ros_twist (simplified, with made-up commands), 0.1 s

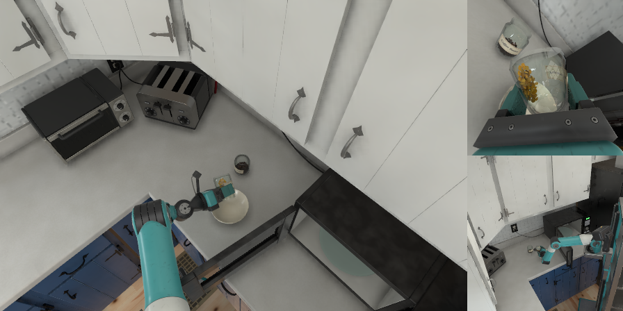R 797 -186 118, 57 -79 -24, -32 -48 82, 65. Camera 255 -249 1205, 54 3 -84, 3 -100 -2

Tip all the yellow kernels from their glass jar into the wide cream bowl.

twist: {linear: {x: -0.037, y: -0.016, z: 0.013}, angular: {x: 0.36, y: -0.60, z: -0.20}}
gripper: {position: 0.050}
